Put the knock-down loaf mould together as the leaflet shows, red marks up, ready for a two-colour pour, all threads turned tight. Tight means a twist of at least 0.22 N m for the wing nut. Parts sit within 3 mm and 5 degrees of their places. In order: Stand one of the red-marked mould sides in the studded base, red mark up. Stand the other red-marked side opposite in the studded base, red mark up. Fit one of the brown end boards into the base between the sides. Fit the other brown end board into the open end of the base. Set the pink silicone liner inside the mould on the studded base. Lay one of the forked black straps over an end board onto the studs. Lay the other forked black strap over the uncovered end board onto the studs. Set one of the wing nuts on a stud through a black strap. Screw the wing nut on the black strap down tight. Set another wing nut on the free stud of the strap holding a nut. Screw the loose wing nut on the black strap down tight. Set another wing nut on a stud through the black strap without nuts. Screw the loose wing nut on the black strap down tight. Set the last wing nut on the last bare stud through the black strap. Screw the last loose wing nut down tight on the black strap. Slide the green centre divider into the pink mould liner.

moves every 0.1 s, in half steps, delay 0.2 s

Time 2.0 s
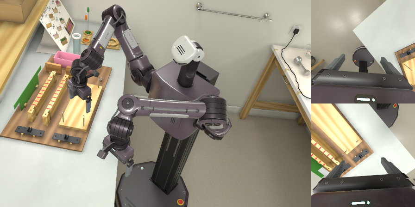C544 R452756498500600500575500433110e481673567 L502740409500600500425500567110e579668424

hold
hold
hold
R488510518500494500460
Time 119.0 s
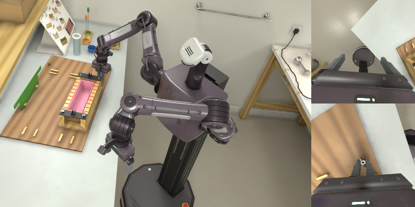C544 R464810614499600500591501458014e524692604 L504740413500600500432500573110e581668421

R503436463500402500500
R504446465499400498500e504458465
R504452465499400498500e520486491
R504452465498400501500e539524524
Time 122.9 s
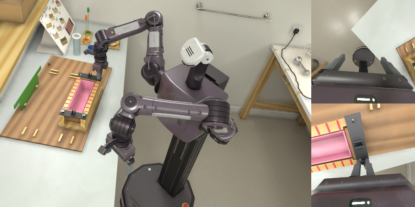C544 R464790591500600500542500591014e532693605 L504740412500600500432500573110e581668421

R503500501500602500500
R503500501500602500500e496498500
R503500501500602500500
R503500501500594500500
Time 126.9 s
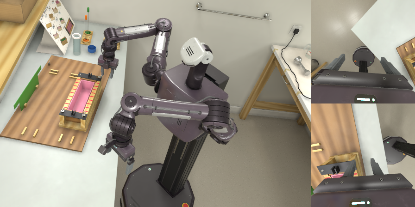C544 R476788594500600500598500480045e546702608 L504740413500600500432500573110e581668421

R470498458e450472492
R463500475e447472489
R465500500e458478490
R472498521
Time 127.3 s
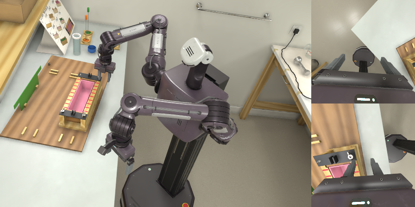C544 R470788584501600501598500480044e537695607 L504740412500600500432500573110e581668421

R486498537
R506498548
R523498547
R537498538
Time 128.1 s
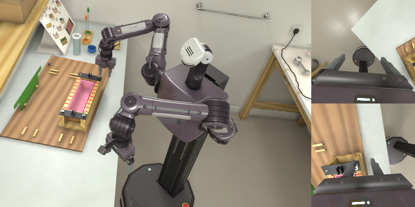C544 R473788596500600500598500480046e542694606 L504740412500600500432500573110e581668421

R497498453e474482496
R481498452e457472493
R480490461e464478494
R495478480e489476490
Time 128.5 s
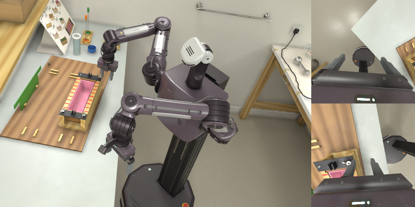C544 R475788589500600501598500479045e544700608 L504740413500600500432500573110e581668421

R493476510e493466485
R472486530e473472488
R460504533
R464526527
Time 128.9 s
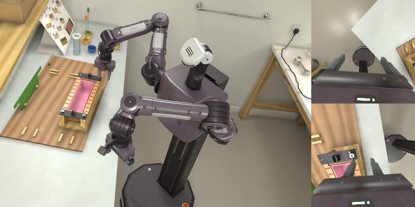C544 R471784587500600500598500480045e540693606 L504740412500600500431500573110e581668421

R480530518
R494520507
R504508500
hold
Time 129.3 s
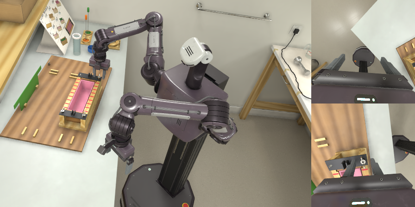C544 R464789592501600500598499480045e533693606 L503740413500600500432500573110e581668421

hold
hold
R500500500
R502500499500500500460
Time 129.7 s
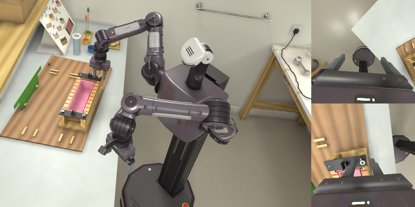C544 R464790592500600500598500480045e533694606 L504740412500600500432500573110e581668421

R504498500500500500460
R504498500500500500460
hold
hold
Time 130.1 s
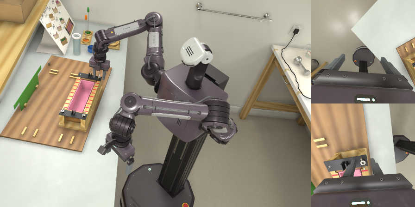C544 R464790592500600500598500480045e532694606 L504740412500600500432500573110e581668421

R503498501500500500470
hold
hold
R504498500500520500500
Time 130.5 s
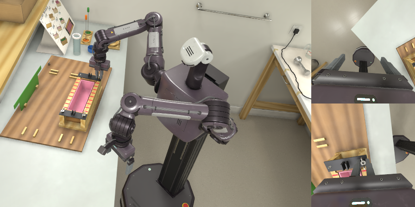C544 R464790592500600500598500480015e532694606 L504740412500600500432500573110e581668421

R504498500500554500500
R504498498500576500500
R504498498500582500500
R504498498500576500500
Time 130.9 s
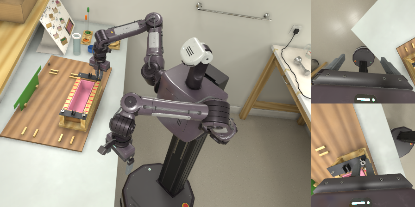C544 R464790592500600500589500454014e533695606 L504740412500600500432500573110e581668421

R504498500500564500500e494494496
R504498500500556500500
R504498500500554500500
R504498498500554500500
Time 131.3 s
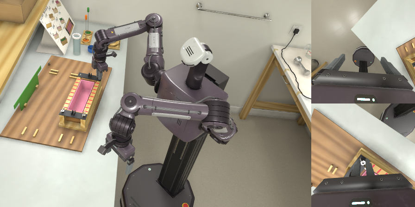C544 R464790592500600500552500415014e533696607 L504740412500600500432500573110e581668421

R504498498500554500500
R504498498500554500500e493500499
R504498498500554500500e493488494
R502498499500552500500
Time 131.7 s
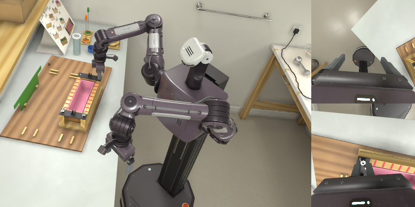C544 R464790592500600500508500400014e533697607 L504740413500600500432500573110e581668421

R502498499500554500500
R504498500500548500500
R504498500500532500500
R504498500500522500500
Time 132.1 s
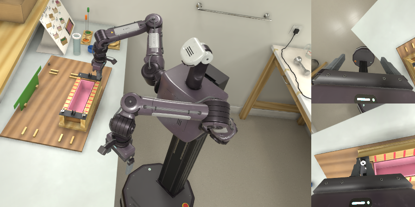C544 R464790592501600500474500403015e533697607 L504740412500600500432500573110e581668421

R504498500500520500500
R504498500500494500500
hold
hold
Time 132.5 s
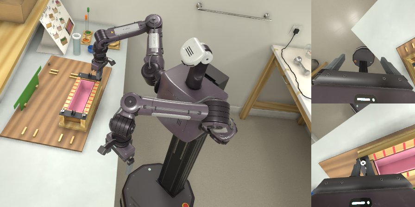C544 R464790592501600500461500408015e533698608 L504740412500600500432500573110e581668421

hold
hold
R502498499500500500518
hold
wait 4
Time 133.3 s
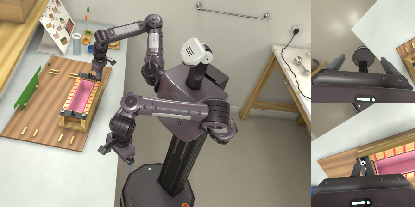C544 R464790592501600500466500406018e533697607 L504740413500600500432500573110e581668421

R504498500
hold
R502488499
R497466499500496500500e497474488
R483448497500488500500e485460481
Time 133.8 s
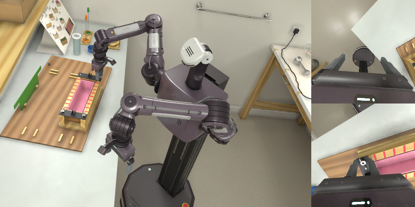C544 R464790591501600500466500406032e533697607 L504740412500600500432500573110e581668421

R456436489501474502500e462464480
R429440484500458500500e436458469
R410458481500446500500e413464462
R401476479500440500500e404484462
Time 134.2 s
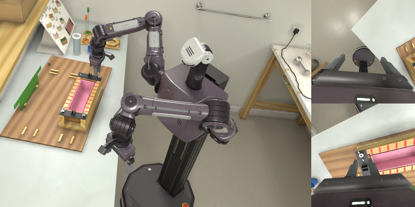C544 R459780590500600500476500403032e529691604 L504740412500600500432500573110e581668421

R402488478498442501500e406484452
R417496480499450503500e421486452
R443502486501462502500
R468506492501476502500
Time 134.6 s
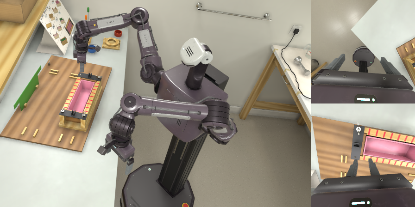C544 R435774585501600500524499403032e506684592 L503740412500600500432500573110e581668421

R488506499
R501504502
hold
hold
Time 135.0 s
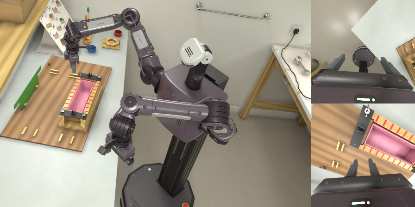C544 R428775584500600500538500408032e501685590 L504740412500600500432500573110e581668421

hold
B498499502
B493494508
B486487518
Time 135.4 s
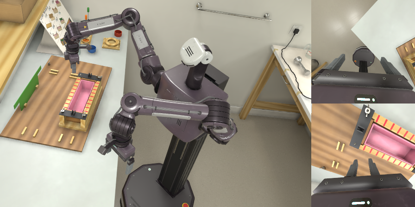C544 R428776584500600500538500408032e501685590 L504740412500600500432500573110e581668421

B478479528
B470472536
B464467543
B460462549
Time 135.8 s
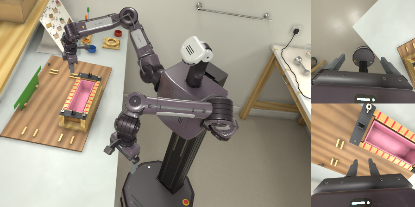C544 R425775582500600500543500410032e498685593 L509740415500600500428500569110e586668429

B457459554
B454456558
B454455559
B454456558
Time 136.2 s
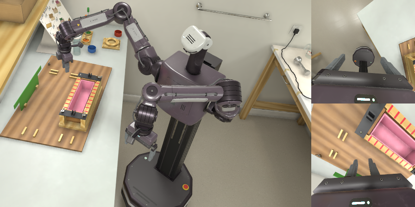C544 R415776582500600500558500418032e483685606 L527740432500600500417500556110e602668462

B456458555
B459460552
B463464547
B468470540
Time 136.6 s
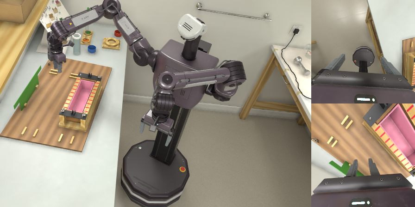C544 R405776579500600500571500430032e468685613 L542740451500600500408500540110e611668492

B474477532
B481483523
R505496498 B489490514
hold
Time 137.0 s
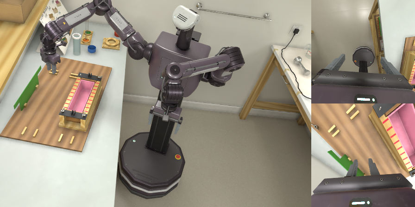C544 R399776576500600500578500438032e460685616 L549740463500600500405500530110e613668508

hold
hold
hold
hold
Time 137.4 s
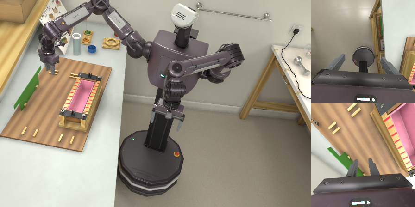C544 R398776574500600500580500440032e458685617 L551740465500600500404500528110e613668513

hold
hold
hold
hold
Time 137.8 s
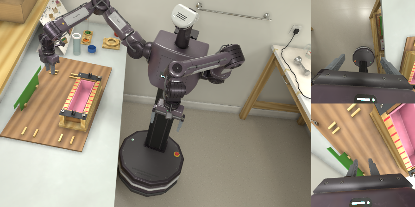C544 R398776574500600500580500440032e458685617 L551740466500600500404500528110e613668513

hold
R495508524500498500500
R489518549500496500500
R479528571498492501500
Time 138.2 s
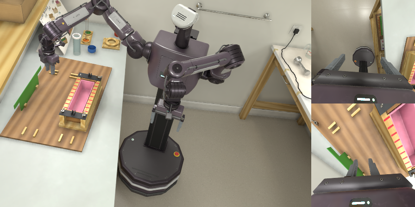C544 R398776574500600500580500440032e458685617 L551740465500600500404500528110e613668513

R474536588498490501500
R473540596500490500500
R472540598501488502500
R470540599501488502500
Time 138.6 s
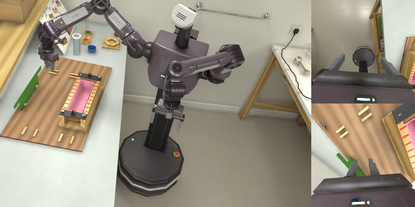C544 R393783591500600500584499445032e459687621 L551740466500600500404500528110e613668513

R470542599500490500500
R470542599500490500500
R470542599501490502500
R473540596501490502500
